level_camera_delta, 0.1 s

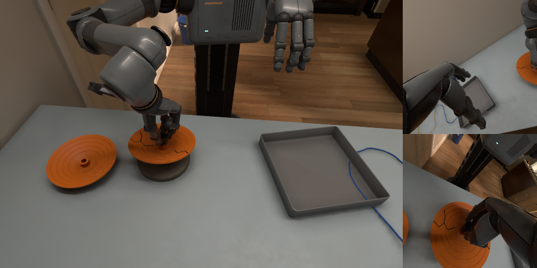R -99 437 404, -3 98 -20, 45 20 87, 19, tips 14 30 122, 25 66 124, 6 66 123, -14 43 57. L 157 241 471, 0 100 0, -9 0 100, 96, tips 17 13 122, 29 -106 123, 6 -107 125, -18 -107 121. Base. Camera 517, 0 73 69, 100 0 0

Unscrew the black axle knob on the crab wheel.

R500501501500500500487t500505499i500497499m500498499r500500500 L499500501 B500500500
